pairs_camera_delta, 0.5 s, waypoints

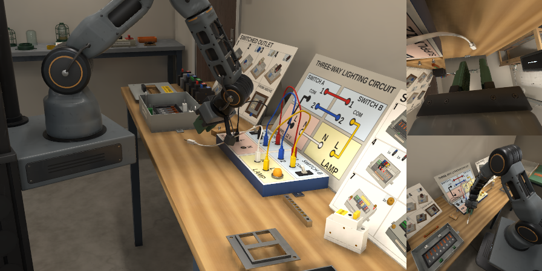R -1 -29 1282, -48 48 73, -76 19 -62, 23. Base. Camera 492, 1 -94 -35

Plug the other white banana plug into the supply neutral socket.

position x=-30 y=+38 z=+46 rotation rx=+0.2 ry=+0.9 rz=-1.2 | base forward=+0 left=+0 turn_left=+0.0
